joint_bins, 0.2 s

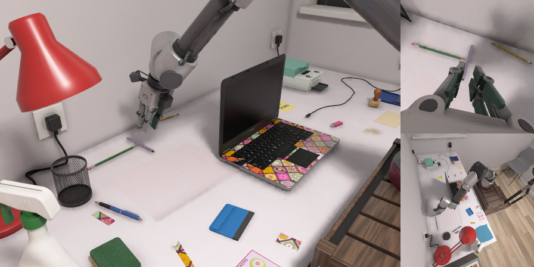R joints -23 45 96 -30 20 -129, 957 111 850, 40 -1 -91, -1 -100 1, 21. Camera 250 705 1315, 57 -67 -48, -76 -65 1

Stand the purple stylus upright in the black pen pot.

128 129 127 128 128 129 47
